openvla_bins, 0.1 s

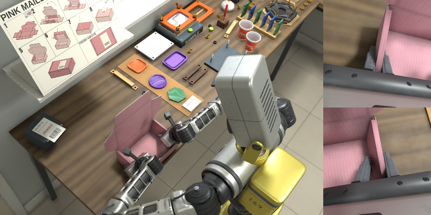R 8 115 1499, -40 7 91, 67 -65 35, 30. L -136 241 1403, -50 15 85, 67 -56 49, 9. Base. Camera 1303, 8 -59 -80

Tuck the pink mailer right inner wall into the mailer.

128 128 128 124 125 130 53 128 128 128 128 128 128 11 128 128 128
